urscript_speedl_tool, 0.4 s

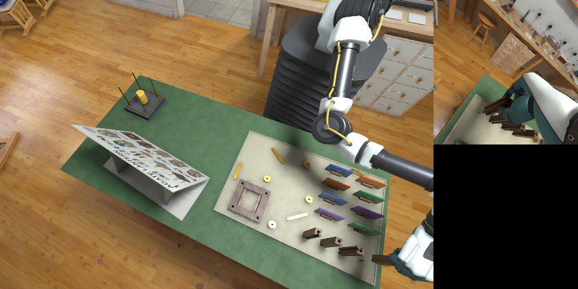R 443 633 -8, 0 100 0, -42 0 -91, 5, tips 15 33 124, 15 62 126, 7 44 68, -10 40 60, -21 40 54. Base. Camera 823, -3 88 47, 100 4 0

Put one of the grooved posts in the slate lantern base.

speedl(in_tool([-0.002, 0.000, -0.236, 0.00, 0.00, 0.00]), a=5)
rq_move(255)
set_thumb([0.000, 0.000, 0.000])
set_index([0.000, 0.000, 0.000])
set_middle([0.000, 0.000, -0.006])
set_ring([-0.002, 0.002, -0.003])
set_little([-0.001, 0.003, -0.002])
set_base([0.000, 0.000, 0.000])
